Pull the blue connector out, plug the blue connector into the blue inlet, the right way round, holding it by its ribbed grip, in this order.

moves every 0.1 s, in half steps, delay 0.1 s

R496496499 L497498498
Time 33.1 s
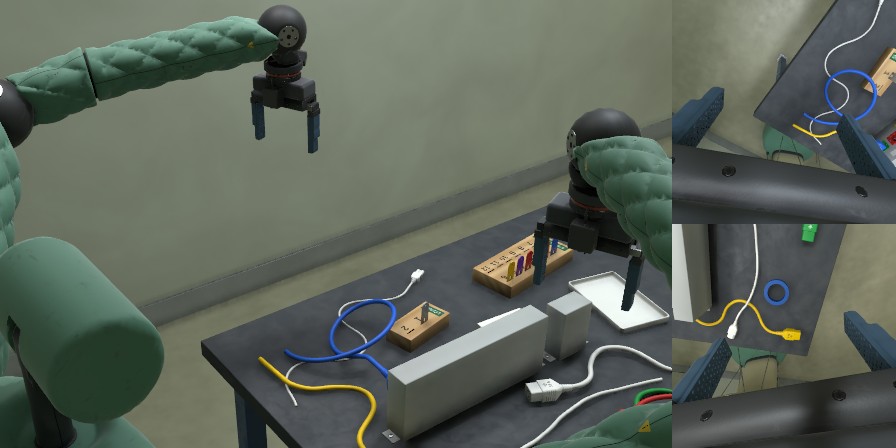C530 R579675496500600500585500447110e578620369 L473679630500600500585500447110e358642579

R497496498 B500500506
B500500520
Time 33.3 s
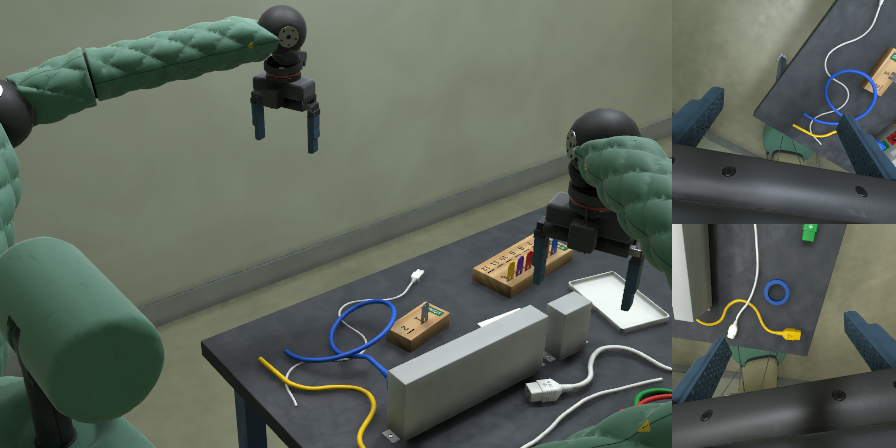C530 R579675496500600500585500447110e578620369 L473679630500600500585500447110e358642579

B500500537
R493496502 B500500552
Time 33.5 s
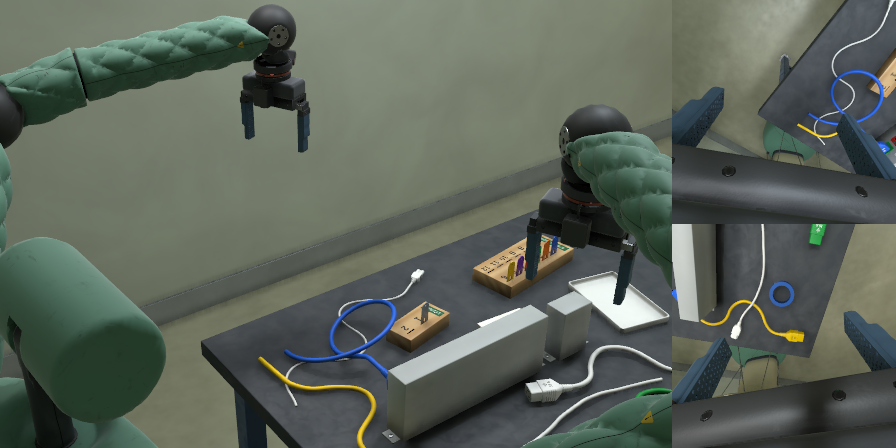C530 R576675502499600500587500450110e580620372 L466679632499600500587501450110e354642577

B500500561
B500500562
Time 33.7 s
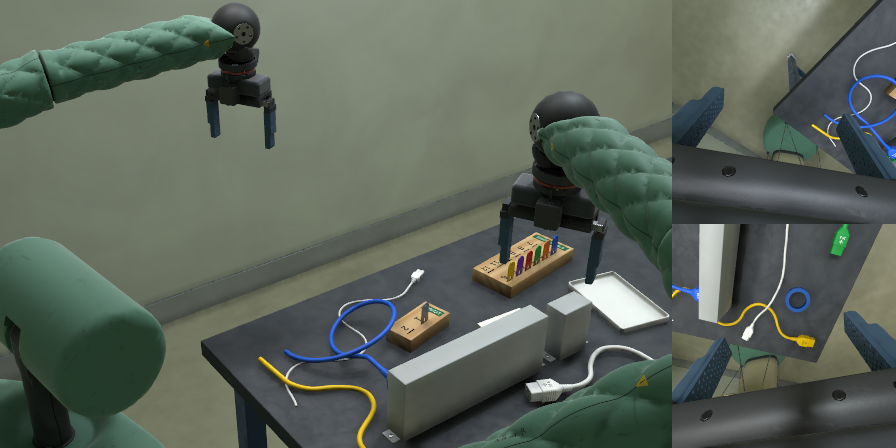C530 R568675515500600500590500457110e582620385 L447679636500600500590500457110e342642573

B500500555
B500500540
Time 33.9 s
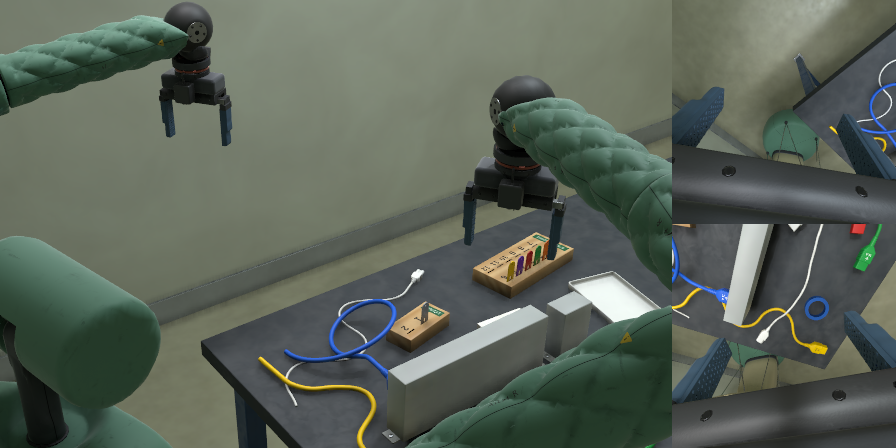C530 R556675530500600500594500466110e584620406 L423679638500600500594500467110e323642562

B500500524
L503496497
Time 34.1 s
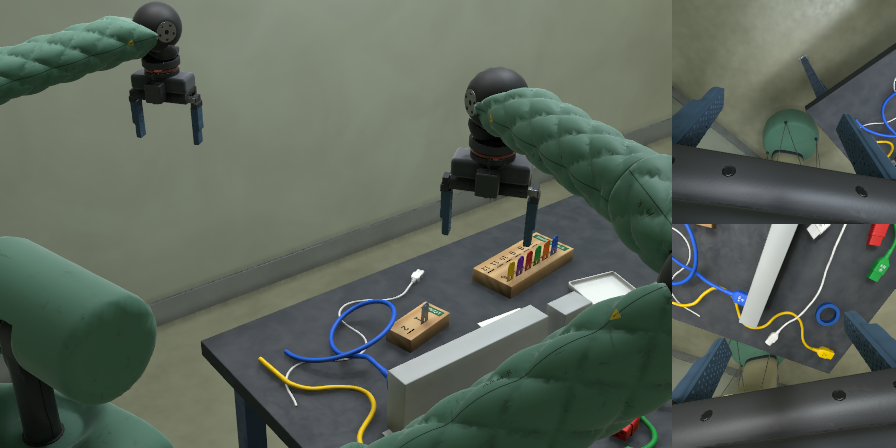C530 R551675536500600500595500470110e584620412 L415679638500600500595500470110e317642559

hold
hold
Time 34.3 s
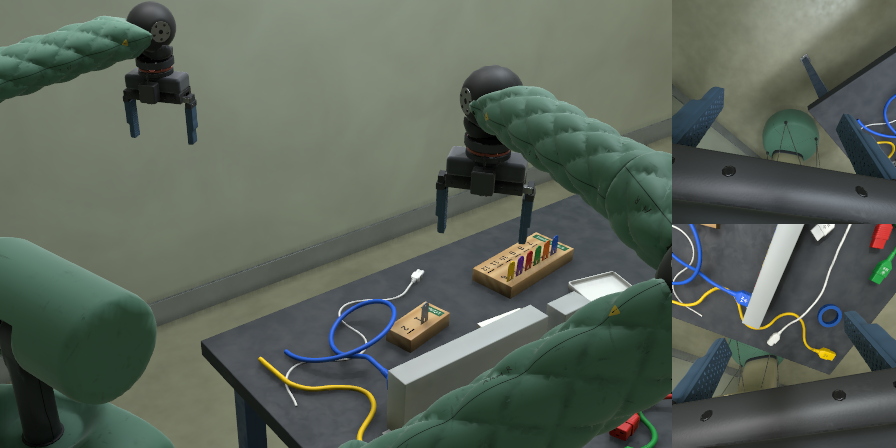C530 R551675536500600500596500470110e584620413 L414679638500600500596500470110e317642559

hold
hold
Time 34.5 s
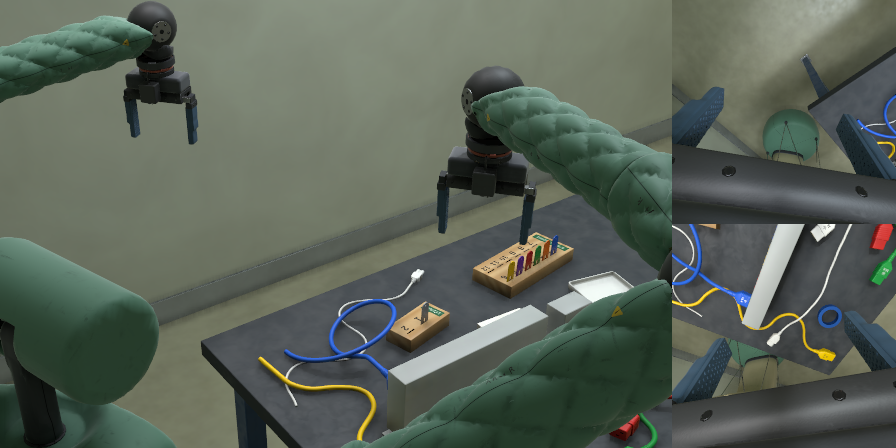C530 R552675536500600500596500471110e584620413 L415679638500600500596500471110e317642558

hold
hold
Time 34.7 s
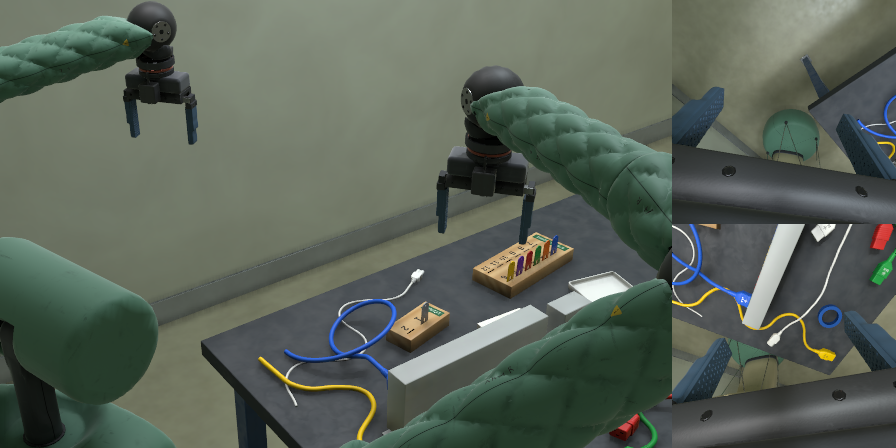C530 R552675536500600500596500471110e584620413 L414679638500600500596500471110e317642559

hold
R488508501502508499497
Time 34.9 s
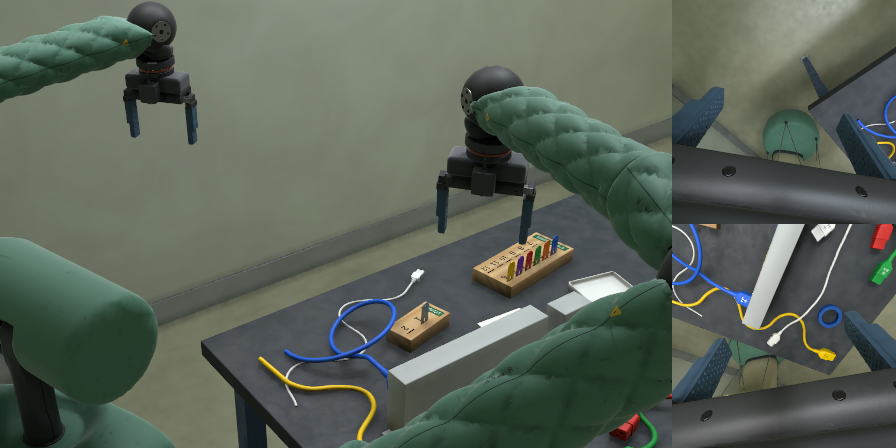C530 R552675536500600500596500470110e584620413 L414679638500600500596500471110e317642559

R478520507502516496491
R464532513503524495500
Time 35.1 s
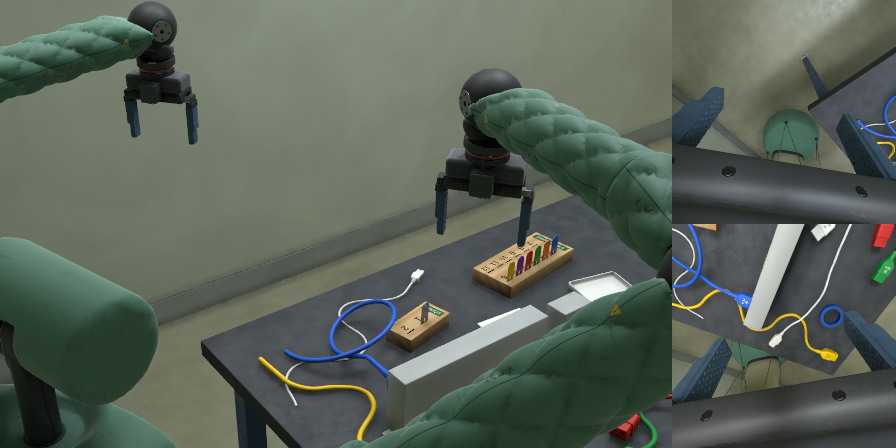C530 R551677536500600500594500467104e584620413 L415679638500600500596500471110e317642559

R457540516505530493494
R451546518505536493500
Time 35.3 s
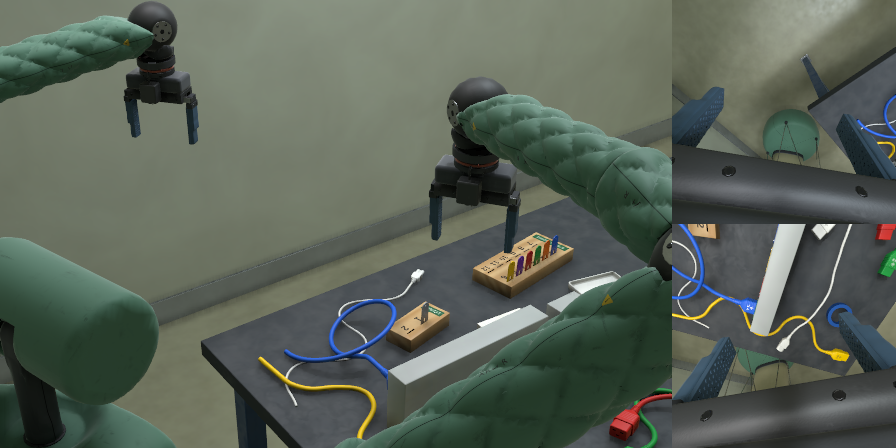C530 R546682539503600502589498455095e581616416 L415679638500600500596500471110e317642559

R452546517505536493494e475476553
R452546517505536493500e486490560
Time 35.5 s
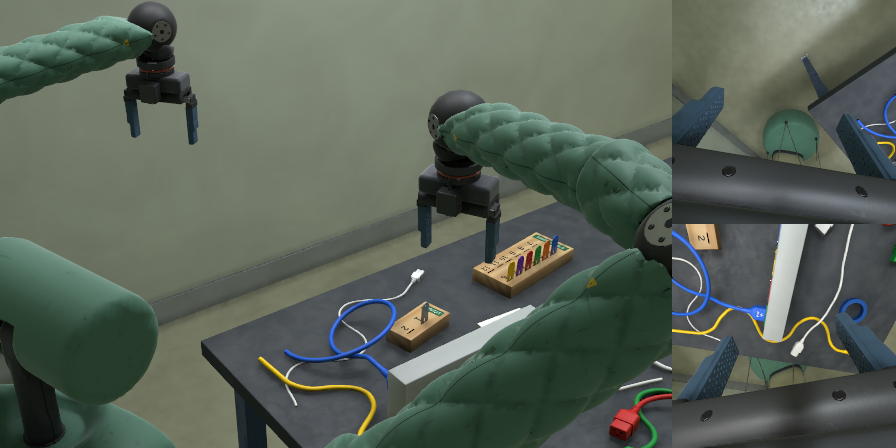C530 R542685540505600502584497447089e579614418 L415679638500600500596500471110e317642559

R452548517507536492494e501510566
R454550519507538492500e510524571
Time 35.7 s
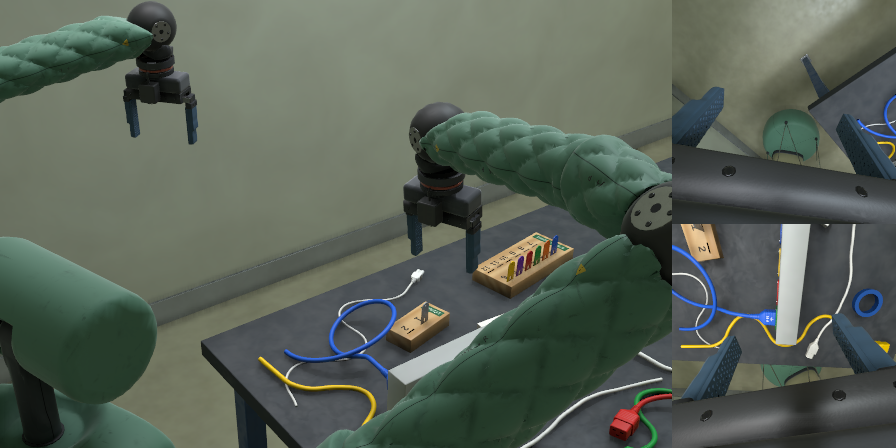C530 R537691542508600503577496436083e577613422 L414679638500600500596500471110e317642559

R455550518505536493494e510528574
R454546516505536493500e498516575
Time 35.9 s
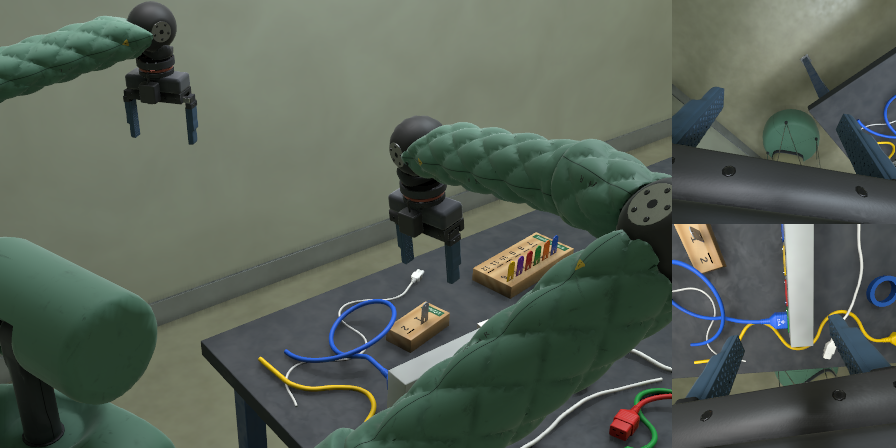C530 R532698545513599504565495424077e579616431 L415679638500600500596500471110e317642559

R451546516505536493494e498518578
R451546516507536492500e502528583
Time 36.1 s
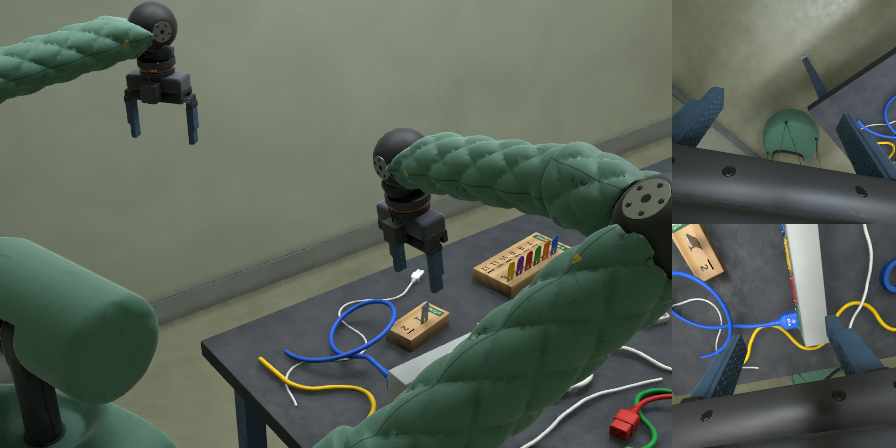C530 R527703547516599504554494416071e578617437 L415679638500600500596500470110e317641559

R454548516505536493494e506540585
R455548518505536493500e505546587
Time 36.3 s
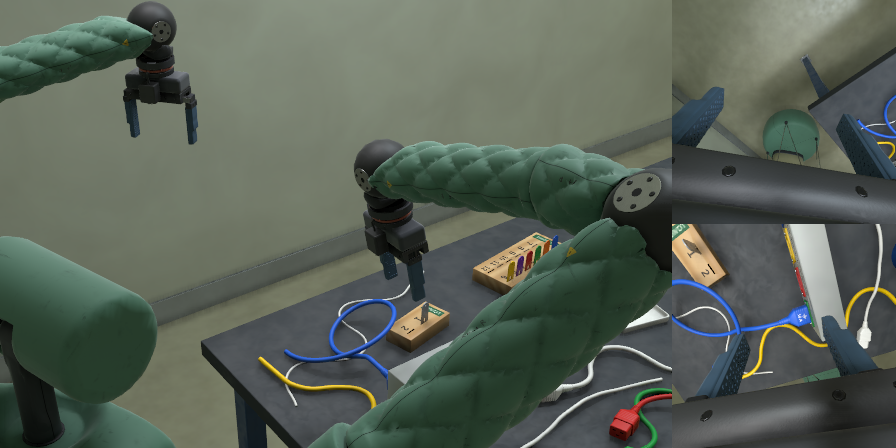C530 R522708548519598503542495410065e579620444 L414679638500600500596500471110e317642559

R458546518505534493497e504546586
R464536513505528493500e496530572
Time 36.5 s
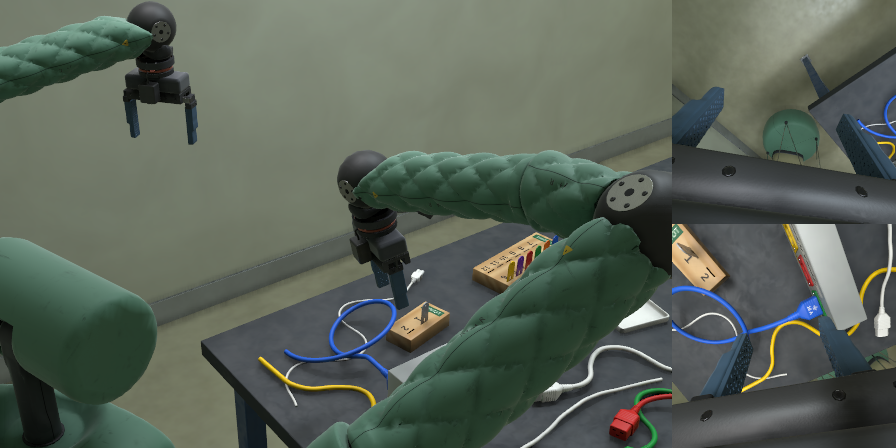C530 R519712550521598502533495406062e579623448 L414679638500600500596500471110e317642559

R473524508505520496500e495522555
R486512501502512499500e497518535
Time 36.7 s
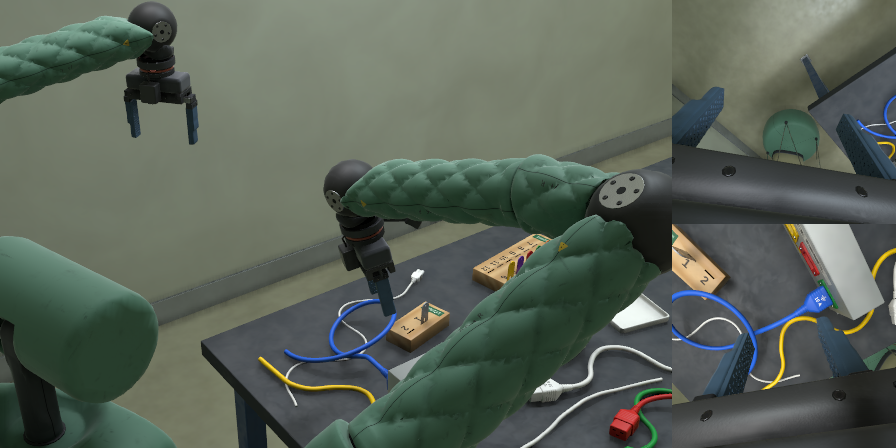C530 R515716552524597502524496403062e579626455 L415679639500600500596500470110e317641559

Re500514523
hold
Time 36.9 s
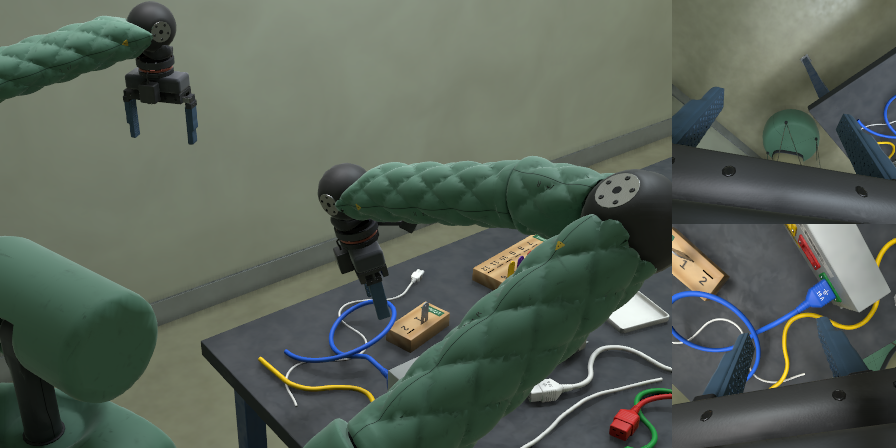C530 R514717552524597501520496402062e579627458 L414679638500600500596500471110e317641558

hold
R499498498
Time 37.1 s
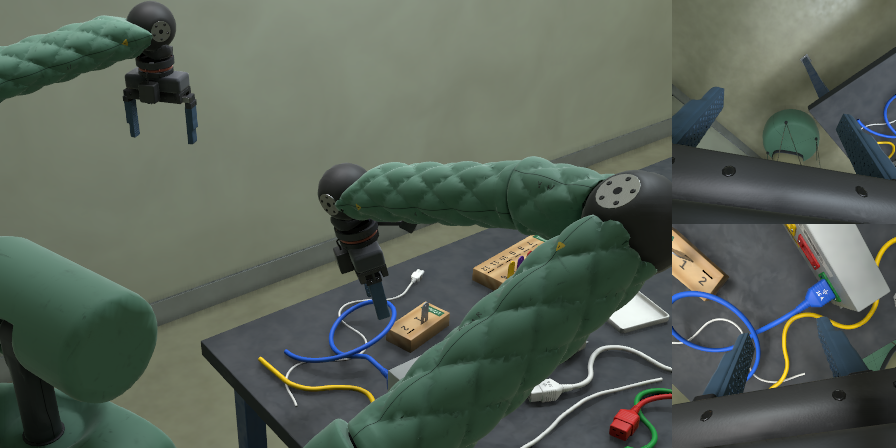C530 R514717552524597501521496402062e579627458 L414679638500600500596500471110e317641558

hold
R498496497
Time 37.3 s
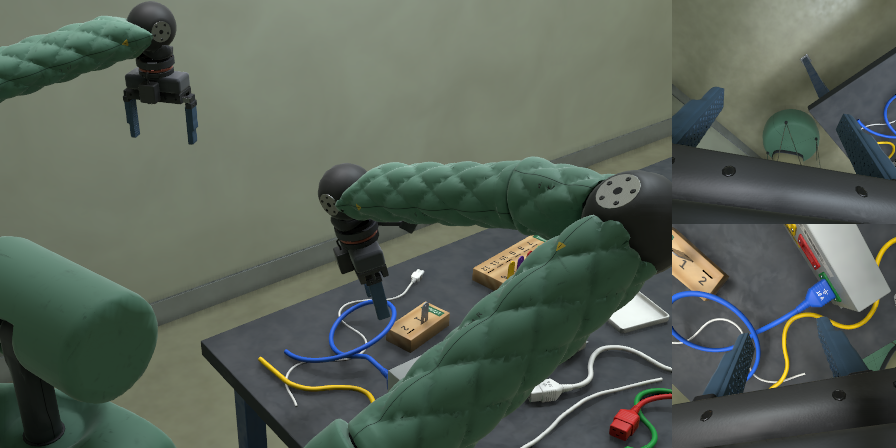C530 R514717552524597501521496402062e579627458 L414679638500600500596500471110e317641558

R498494497
R498494497
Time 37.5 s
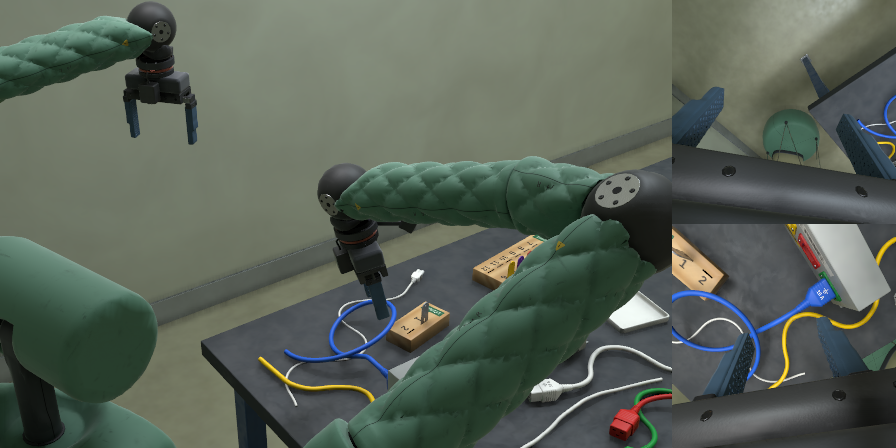C530 R514717552524597501521496402062e579627458 L414679638500600500596500471110e317641558

hold
hold
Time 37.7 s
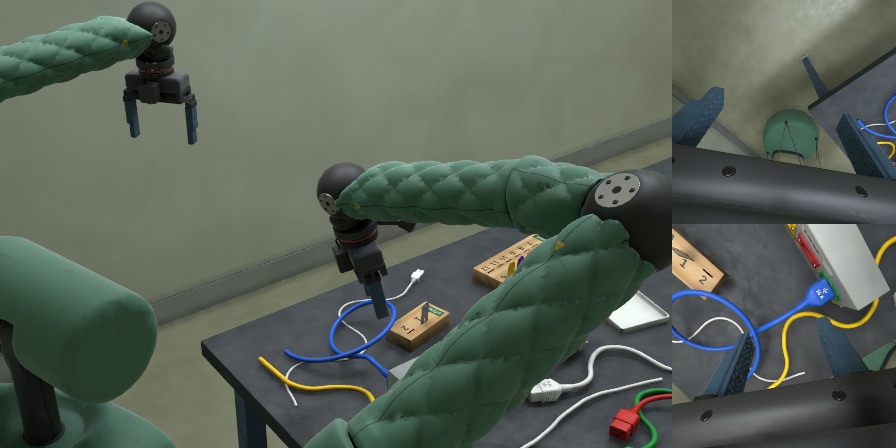C530 R514716552524597501521496402062e579627458 L414679638500600500596500471110e317641558

R502504496502508499500
R504510492502518499500
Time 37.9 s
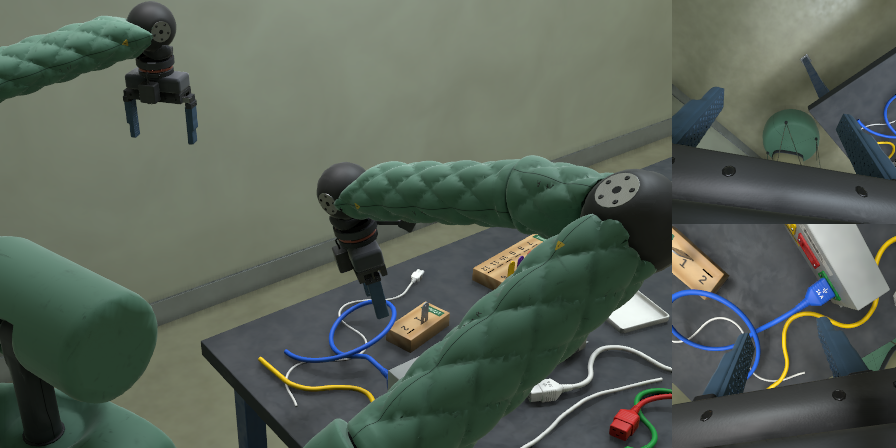C530 R514717552524597501520496402062e579627458 L414679638500600500596500471110e317641559

R506514488500526497500e493504521
R507518487499534496500e500518526
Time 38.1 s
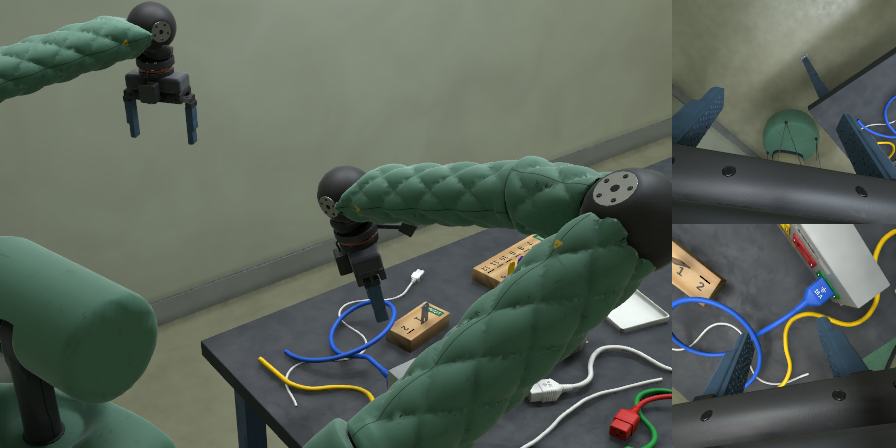C530 R514718551524597500513497401062e579627458 L414679638500600500596500471110e317641559

R507524487499538496500e500520528
R509526485500540497497e495512527
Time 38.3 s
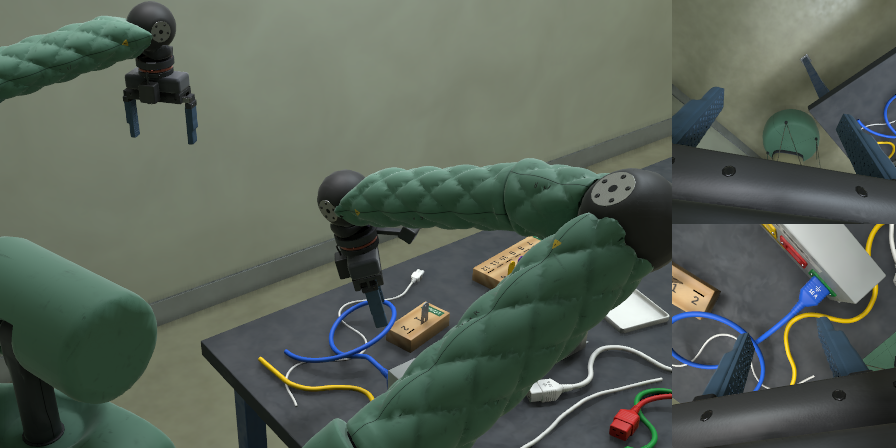C530 R515721550526597496499496400062e579627459 L414679638500600500596500471110e317641559

R509526483499538496500e493504523
R508530481499538496500e497512525
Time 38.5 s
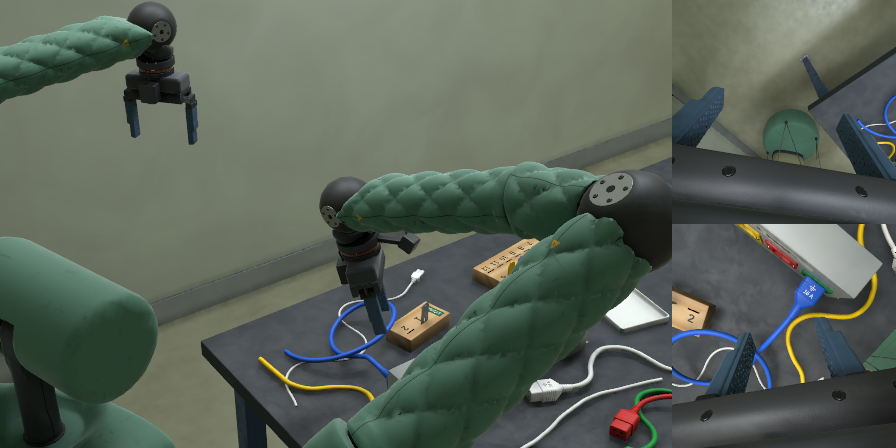C530 R516723549526596492485496401059e578628461 L415679639500600500596500470110e317642559

R508532481501540494500e513536526
R509530483502540496500e519544524
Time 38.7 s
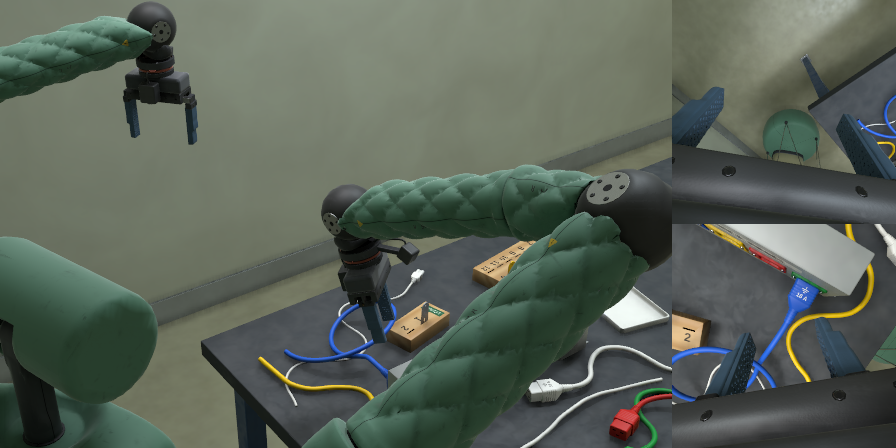C530 R517728546527596488468497405059e579631462 L414679638500600500596500471110e317641558

R510530484500538497500e510532523
R509526485499538496500e499514521
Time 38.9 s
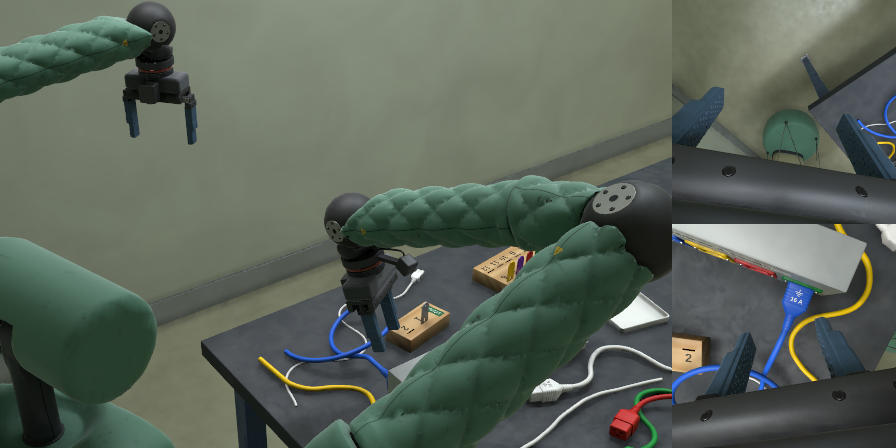C530 R518730545526595485458497409059e581633463 L414679638500600500596500471110e317642558

R506524485499538496500e495510522
R503522485499538496500e496510521
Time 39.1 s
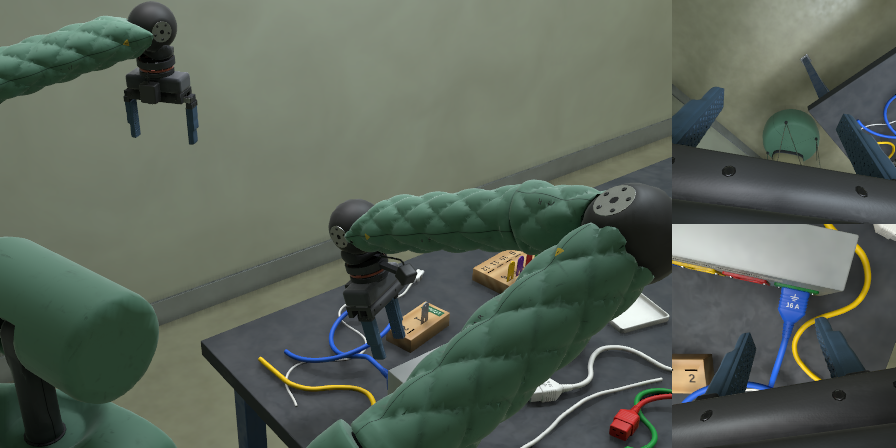C530 R519734544525595481446498416059e581634464 L415679638500600500596500470110e317642558

R504522486500540497500
R506520488500538497500
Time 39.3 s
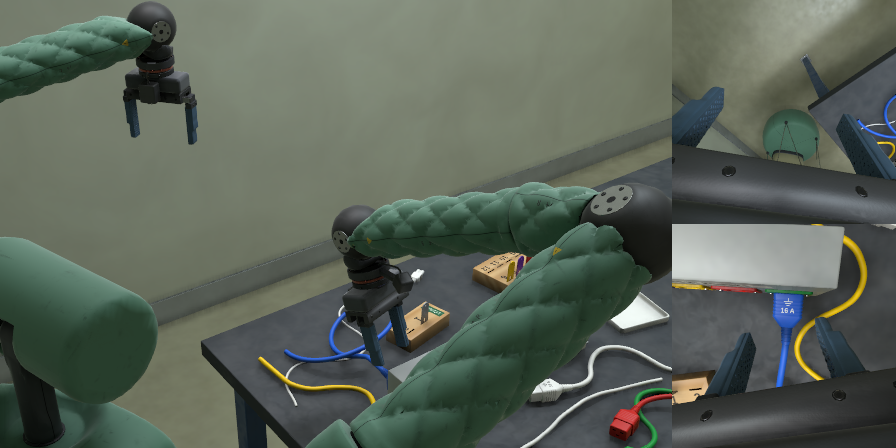C530 R519736543523595477434498425059e581634464 L414679638500600500596500471110e317642558

R506520488499534496500
R504520489499528496500
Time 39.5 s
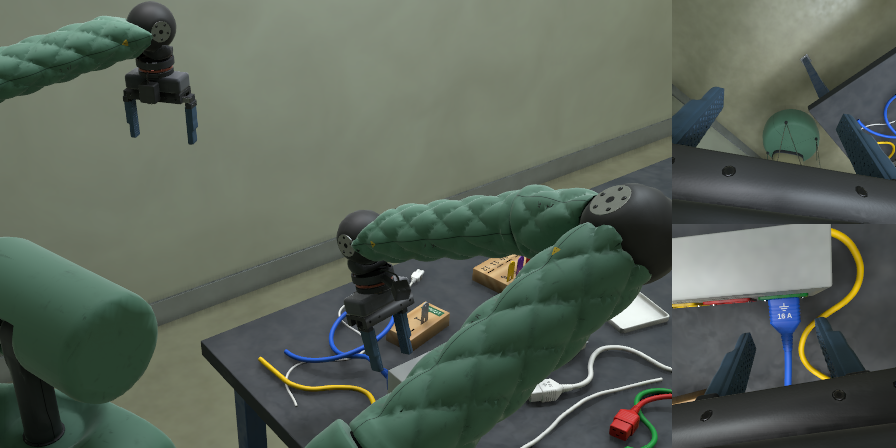C530 R520738542521594474425499434059e581635465 L414679638500600500596500471110e317642558

R506532485500518497500
R511544481
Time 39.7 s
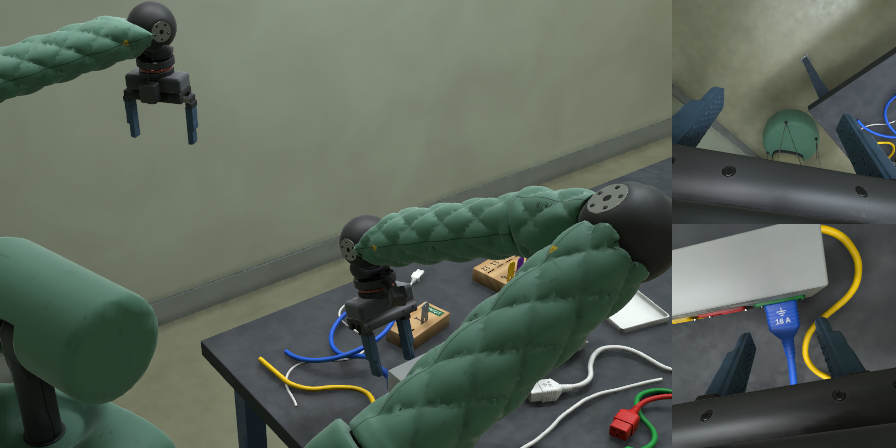C530 R521742540520594472418500443059e581635466 L414679638500600500596500470110e317642558

R512546480e516532513
R512540483
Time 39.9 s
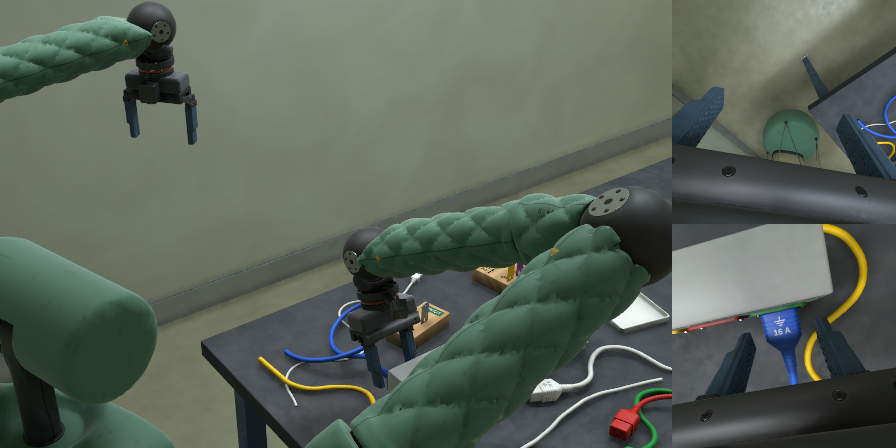C530 R522746539520594472418500443059e581636466 L414679638500600500596500470110e317642558

R506522488
hold
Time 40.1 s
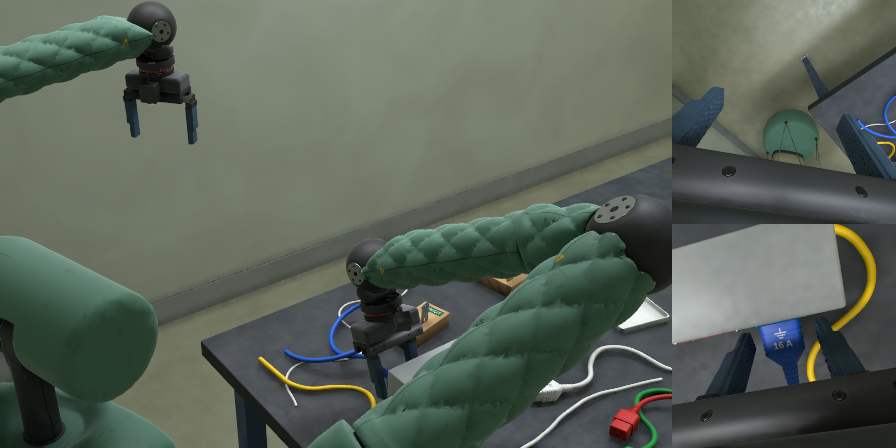C530 R523751537520594472418500443059e583639466 L415679638500600500596500471110e317641558

hold
R499496498500500500460
